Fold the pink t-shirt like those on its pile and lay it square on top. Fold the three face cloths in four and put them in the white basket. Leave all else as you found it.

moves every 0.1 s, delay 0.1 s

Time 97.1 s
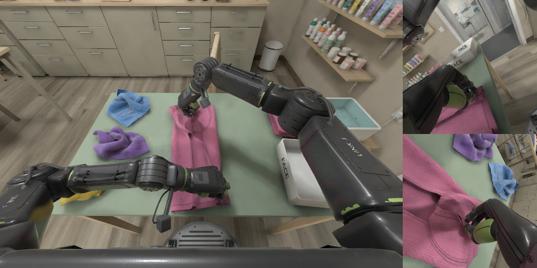C551 R488616366525594523403526500000t517547621i524558625m503555624r488551622l472554609e557563310 L509621283535594499407535490000t516455622i522443627m504449624r487452622l472451609e395595281 E500552

R497502497 L493499497500500496500
R497502496499498500500 L492500497500499496500
R497502496499498500500 L492501498500499496500
R497503497500498499500 L492502498500500496500
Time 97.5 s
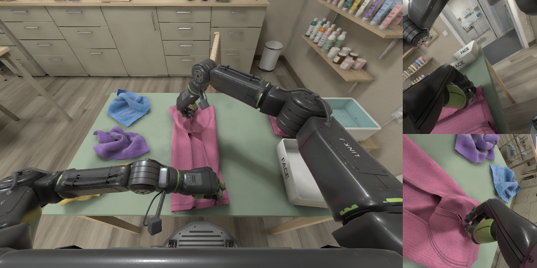C551 R486617365525594523403526498000t517547621i524558625m503555624r488551622l472554609e556564310 L506620282540591499409540489000t516455622i522443627m504449624r487452622l472451609e390594276 E500552

R498503497500498499500 L493503498500500497500
L494504498500500498500
R500500498
hold
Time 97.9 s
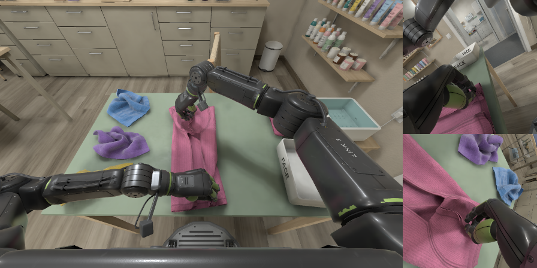C551 R485618365525594524404527495000t517547621i524558625m503555624r488551622l472554609e554565310 L503622282544590499411544489000t516455622i522443627m504449624r487452622l472451609e385591273 E500552

hold
hold
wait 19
R502499501 L502500499500500499500
R503500502 L504501500500500498500
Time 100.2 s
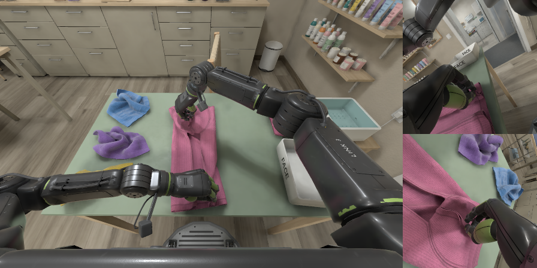C551 R485619365525594524404527495000t517547621i524558625m503555624r488551622l472554609e554565310 L503622281545589499411545489000t516455622i522443627m504449624r487452622l472451609e385591272 E500552

R503501502 L505501500500500497500
R503501502 L505501499500500497500
R503500502500500501500 L505501499500500497500
R503500502 L504500500
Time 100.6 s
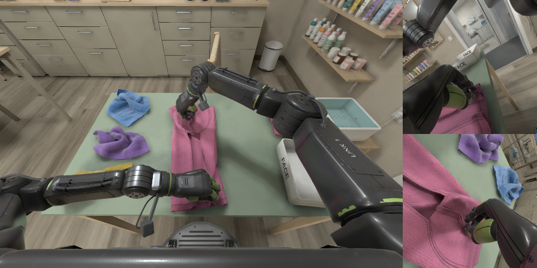C551 R486619366525594523404527495000t517547621i524558625m503555624r488551622l472554609e554565310 L504623282548588499413548489000t516455622i522443627m504449624r487452622l472451609e385592272 E500552

R503500501 L503500500501500499500
hold
hold
hold
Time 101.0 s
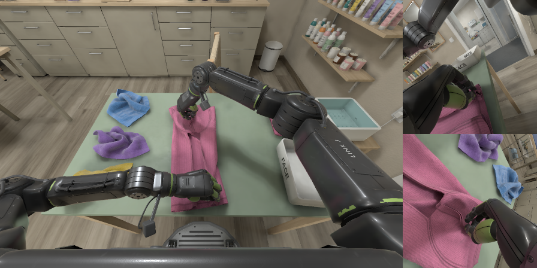C551 R486620367524594523404526495000t517547621i524558625m503555624r488551622l472554609e554566310 L505623282550586499414550490000t516455622i522443627m504449624r487452622l472451609e386593272 E500552

Rt502521489i496482493 Lm500506497
Rt501512494i497488495m501498498r500504500l500504500 Lt501484492i498516493m500501499r500496500l499496501
Rt500495501i498499499m501505501r500510500l501507500 Lt500502500i499501498m500492501r500488500l499490501
Rt499483503i499507499m501510501l500513500 Lt499516502i499492498m500487501r500484500l499483501
Rt499480504i498508500m500510501r500511500l500510500 Lt498519503i499492499m500486502r501489500l500488500
Rt499482503i499508500l500508500 Lt499519502i499491499m500488501r500492500l501493499
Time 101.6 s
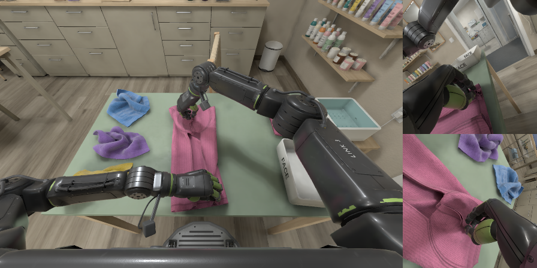C551 R486620367524594523404526495001t516542622i522559625m504560625r488559622l473560609e554565310 L505623282550587499414550490000t516457622i521441626m504443624r487443622l471442610e386593272 E500552

Rt500493501i500503500 Lt499508501i500496500m500495501r500495500l501495499
Lt500502500m500499500
Rt500501500 Lm500502500
Rm500499500 Li500501500
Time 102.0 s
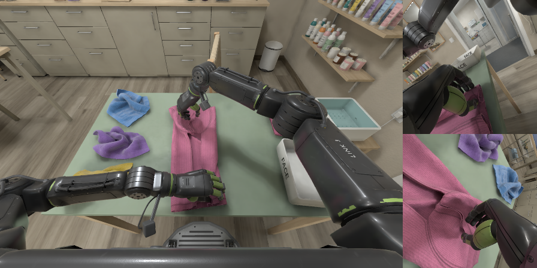C551 R486620367524594523404526495024t515527624i521566625m504566625r487566622l473568609e554565310 L505623282550587499414550490025t515473624i521433625m504433626r487434622l472432609e386593272 E500552

hold
Rt500504499r500496500l500496500
Rt501508499i500498500m500499500 Lt500500501
Rt501508498
Rr500498500l500498500
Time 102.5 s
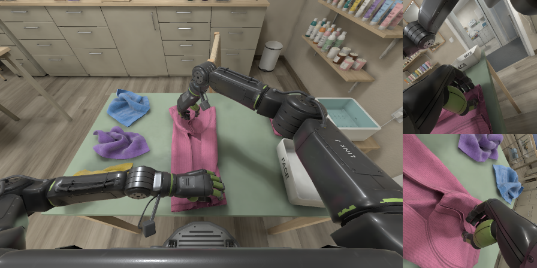C551 R486620367524594523404526495018t515532624i521565625m504565625r487563622l472565609e554566310 L505623282550587499414550490023t515472624i521434625m504434625r487433622l472431609e386593272 E500552

Rt500502500m500499500r500498500l500498500
Rt499499501
Rt499497501
Rr500499500l500499500 Lt500501500
Rr500499500l500499500
hold
R501497499t500499500 L501497499
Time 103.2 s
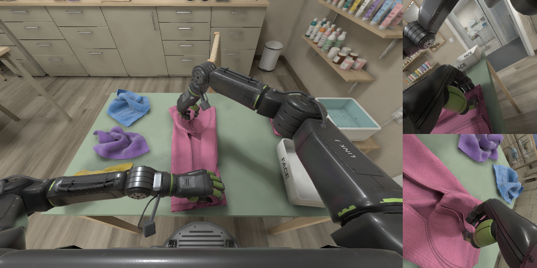C551 R486620367524594523404526495016t515533624i521564625m504564625r488560622l472562609e554566310 L505623282550587499414550490023t515472625i521434625m504434625r487433622l472431609e386593272 E500552

R500494499i500501500 L500494499
R499489499 L499491499t500501499
R498486497 L498488499
R498483496 L495485500
